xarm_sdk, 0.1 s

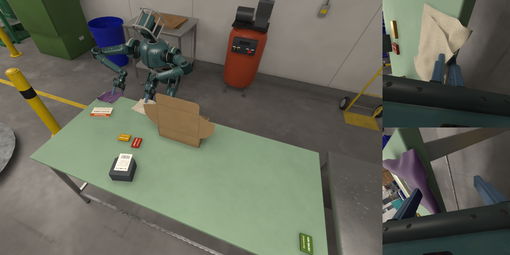R 479 -164 792, 76 0 -65, -65 1 -76, 100. L 495 157 832, 77 -1 -64, -64 0 -77, 8. Base. Camera 1511 922 1857, -64 -23 -74, -36 93 2
right.set_servo_cartesian([479.4, -164.2, 791.9, -130.4, 0.4, -90.3])
right.set_gripper_position(777)
left.set_servo_cartesian([494.7, 156.7, 831.8, -130.0, -0.4, -90.4])
left.set_gripper_position(64)
base.move(0.0, 0.0, 0.0)

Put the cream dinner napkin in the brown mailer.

right.set_servo_cartesian([481.8, -164.1, 802.9, -130.6, 0.4, -90.3])
right.set_gripper_position(773)
left.set_servo_cartesian([494.9, 156.6, 831.8, -130.0, -0.5, -90.3])
left.set_gripper_position(36)
base.move(-0.1, 0.0, 0.0)
